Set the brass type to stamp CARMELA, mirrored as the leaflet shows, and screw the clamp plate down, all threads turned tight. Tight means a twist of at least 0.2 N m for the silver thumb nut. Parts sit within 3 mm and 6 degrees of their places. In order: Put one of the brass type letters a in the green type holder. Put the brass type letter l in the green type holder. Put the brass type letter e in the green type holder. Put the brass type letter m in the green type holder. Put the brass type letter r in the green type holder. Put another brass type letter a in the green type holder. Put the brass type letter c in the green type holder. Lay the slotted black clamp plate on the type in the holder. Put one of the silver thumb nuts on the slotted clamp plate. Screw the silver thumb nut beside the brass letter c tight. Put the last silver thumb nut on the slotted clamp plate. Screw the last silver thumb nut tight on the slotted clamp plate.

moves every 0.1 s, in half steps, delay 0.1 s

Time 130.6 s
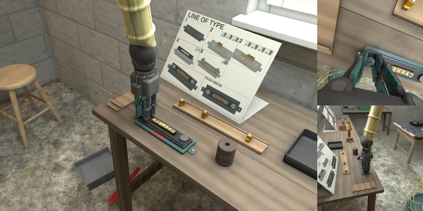C537 R488647446500600500569500428023e467479404

R496500499500608500500
R496500499500608500500e468500532
R496500499497608501500
R496500499499608502500
R497500501500604500500e468502529
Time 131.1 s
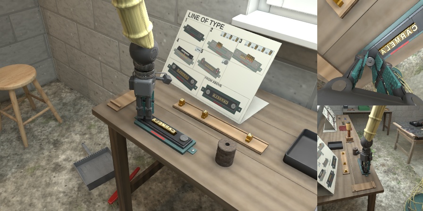C537 R489647446500600500472500404023e457478414

R497500501498598499500
R497500501497598501500
R497500501500604500500e462508534
R497500501500608500500
R497500501498608499500
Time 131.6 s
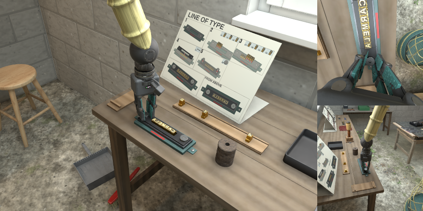C537 R489647446500600501402500481023e445480424

R497500501498608499500e447516541
R497500501498608499500
R498500499498608499500
R498500499498608499500
R498500499498582499500
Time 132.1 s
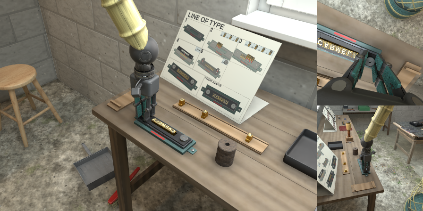C537 R489647446500600501427499569023e433484433

R498500499498538499500
hold
R498500499499500502500
hold
hold
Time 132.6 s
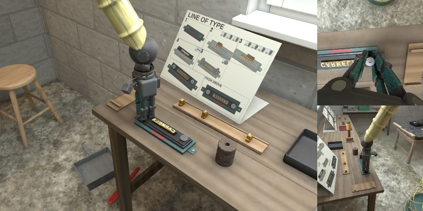C537 R489647446500600501458499591023e427487437

R498500499498500499510
R497498501498496499508
R499494502500476500500
R500490500502452501500
R501490498500424500500
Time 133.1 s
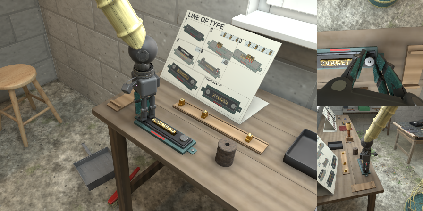C537 R488646446500600500451500587031e427486437

R500490500500402500500
R500494500501394503500
R500498500501392503500
R500498500500390500500
R499498502500390500500
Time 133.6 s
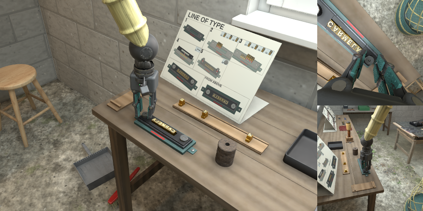C537 R488645446500600500400500505031e442479425

R499498502502390501500
R500500500502392501500e554490454
R501500498502394501500
R500500500500394500500
R499498502500392500500
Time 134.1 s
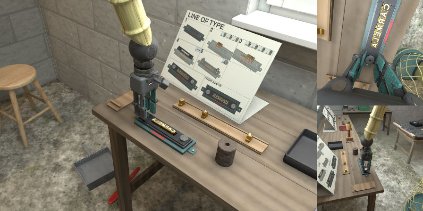C537 R488645446500600500446500416031e455477415

R499498502500392500500
R500500500500392500500
R498500499500392500500
R500500500500394500500e545504456
R500498500500394500500
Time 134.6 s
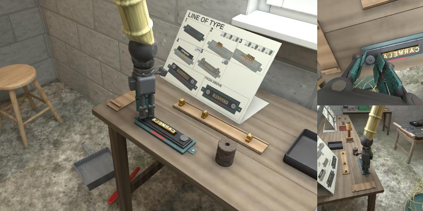C537 R488645446500600500547500412031e465477405

R500500500499392502500
R498500499499392502500
R500500500502392501500
R500500500502392501500
R498500499500392500500
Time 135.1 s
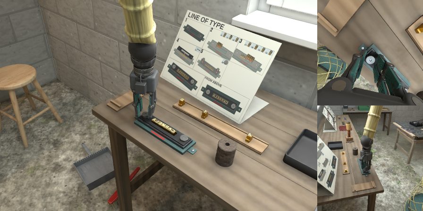C537 R488645446500600500600500497031e478480392

R498500499500392500500
R499500502500392500500e546528444
R500500500500394500500
R500500500500392500500
R498500499502392501500e537532450
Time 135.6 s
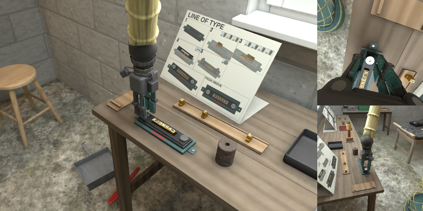C537 R488645446500600499553500585031e489488379

R499500502500392500500e537536450
R500500500500392500500
R500504500500394500500
R500506500500398500500e522532469
R497508501500416500500
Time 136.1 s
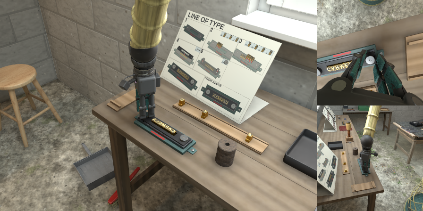C537 R488645446500600500463500593031e496495370

R498510499500436500487
R499506502502464501500
hold
hold
hold
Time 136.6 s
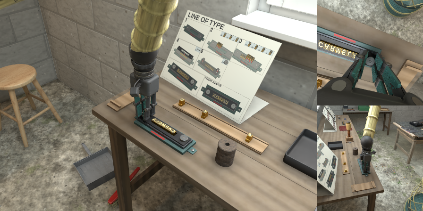C537 R488647446500600500423500564022e499500366

hold
R498502499500544500500e495494511
R497502501500590500500
R497502501500604500500
R497502501500604500500e479476534
R497502501500606500500
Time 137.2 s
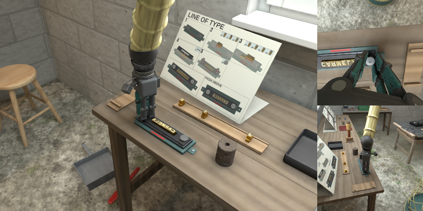C537 R488647446500600501466499594022e496496370

R497502501499610502500
R497502501499612502500
R497502501498612499500e465472551
R497502501498610499500
R497502501499610502500
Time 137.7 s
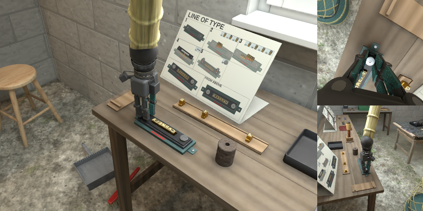C537 R488647446501600500571499570022e486487384

R497502501499610502500
R497502501498610499500
R497502501498610499500
R497502501498612499500
R497502501498610499500
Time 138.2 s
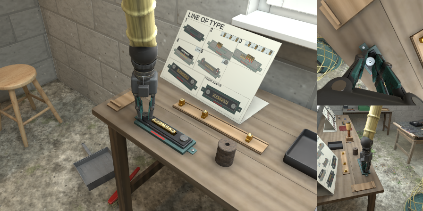C537 R488647446500600500596500473022e474480398

R497502501500610500500
R497502501500610500500
R497502501497610501500
R497502501497610501500
R497502501498610499500e464500534
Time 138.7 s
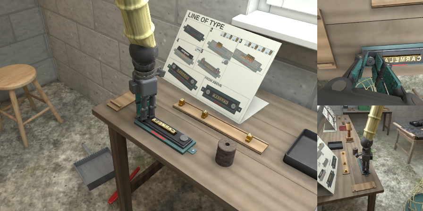C537 R488647446499600500524500403022e463478409

R497502501498610499500
R497502501500608500500
R497502501500610500500
R497502501498610499500
R497502501498610499500
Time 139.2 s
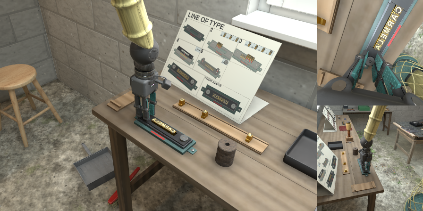C537 R489647446499600500428500430022e452479418

R497502501498610499500
R497502501498610499500
R497502501498610499500
R497502501498610499500e450516541
R497502501498610499500
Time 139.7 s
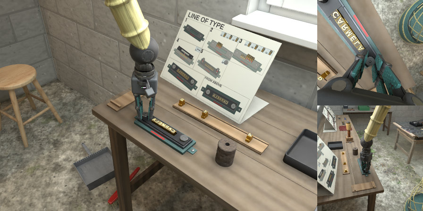C537 R489647446500600500404500528022e439482429

R498502499500610500500
R497502501498606499500
R497502501498572499500
R497502501498528499500
hold
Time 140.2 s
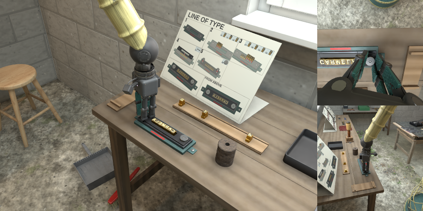C537 R489647446500600501456500590022e428487437

hold
R497500501500500500510
R498498499500496500509
R500494500500476500500
R500490500500452500500
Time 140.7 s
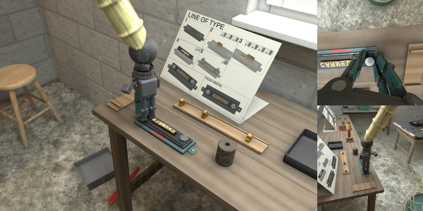C537 R488647446501600500454500589031e429486436

R500488500500424500500
R500490500501402503500
R500496500501394503500
R500498500500392500500
R499498502500392500500
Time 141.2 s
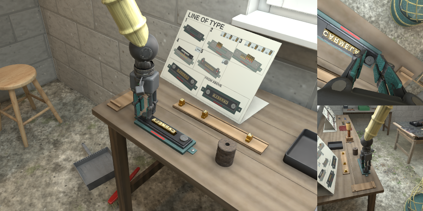C537 R488645446500600500406500535031e438480429

R499498502502392501500
R500500500502392501500
R501500498502392501500
R500500500500392500500
R499500502500392500500
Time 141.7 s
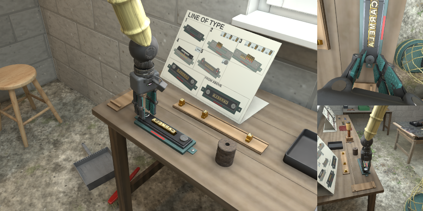C537 R488645446500600500431500428031e453477416

R499498502500394500500e545498460
R500498500500394500500
R501500498500392500500
R498500499499392502500
R497500501499392502500
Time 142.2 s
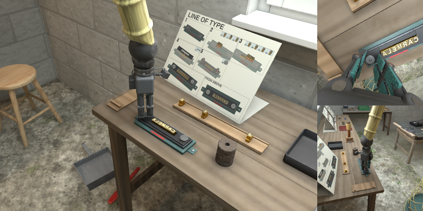C537 R488645446500600500528500404031e464477406

R500500500502392501500
R501500498502392501500
R500500500500394500500
R497500501500392500500
R497500501500392500500e548518445
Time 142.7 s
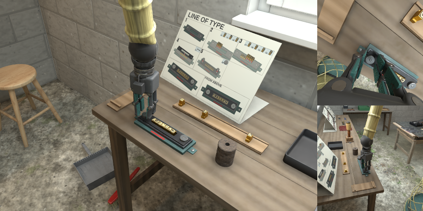C537 R488645446500600500594500466031e473479398

R500500500500394500500
R501500498500392500500
R500500500502392501500
R499500502502392501500
R500500500500394500500e540532450
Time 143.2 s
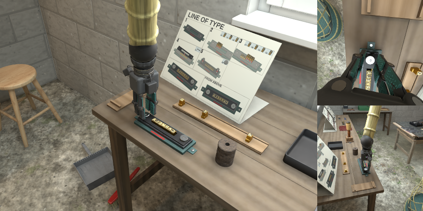C537 R488645446500600500576500565031e486485383

R499500497500392500500
R500500500500394500500e532532454
R498500499500396500500
R498502499500396500500
R499506502500398500500e523534470
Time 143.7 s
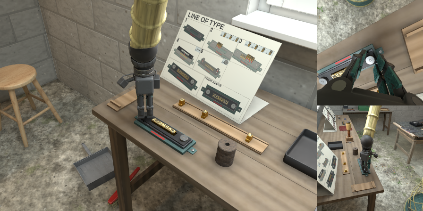C537 R488645446500600500474500597031e496495369

R499510502500414500500
R501512498500436500486
R500508500500464500500
R497502501500486500500
hold
